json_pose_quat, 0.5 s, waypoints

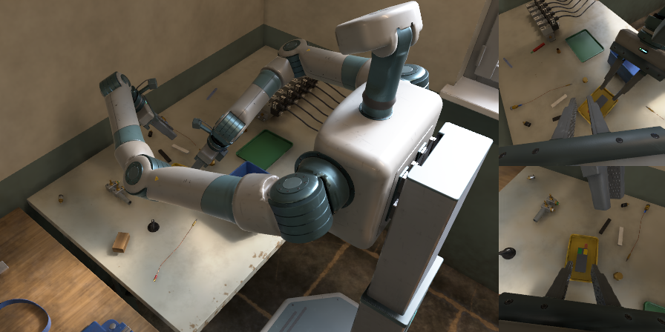R 610 -8 884, 51 10 -86, 20 -98 0, 41. L 711 -8 985, -23 -47 -85, -90 44 0, 24. Base. Camera -195 754 1972, 43 -57 -70, -79 -61 0
{"right": {"position": [0.610, -0.008, 0.884], "rotation": [0.028, -0.959, -0.095, -0.267], "gripper": 0.041}, "left": {"position": [0.711, -0.008, 0.985], "rotation": [0.233, 0.508, -0.816, 0.145], "gripper": 0.024}, "base": [0.000, 0.000, 0.000]}

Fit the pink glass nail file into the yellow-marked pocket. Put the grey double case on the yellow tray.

{"right": {"position": [0.588, -0.012, 0.921], "rotation": [0.026, -0.959, -0.094, -0.265]}, "left": {"rotation": [0.232, 0.508, -0.817, 0.145]}}
